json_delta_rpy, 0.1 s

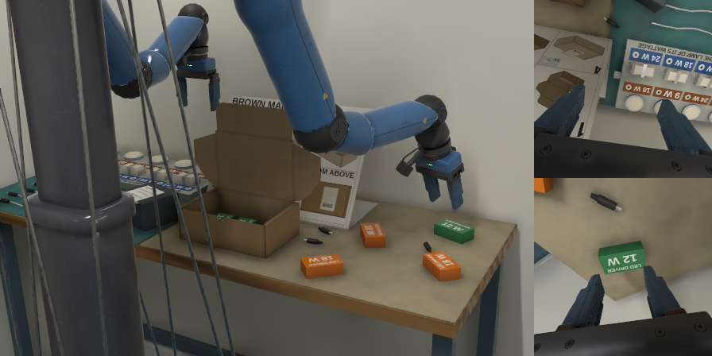R 593 -388 104, 32 -12 -94, 37 93 0, 52. L 597 288 257, 0 0 -100, 0 100 0, 94. Base. Camera -847 -801 670, 81 49 -33, 51 -86 -3

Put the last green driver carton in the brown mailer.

{"right": {"position": {"x": 2.2, "y": -1.1, "z": -7.0}, "rotation": {"roll": 0.0, "pitch": -0.2, "yaw": -0.3}, "grip": 0.98}}
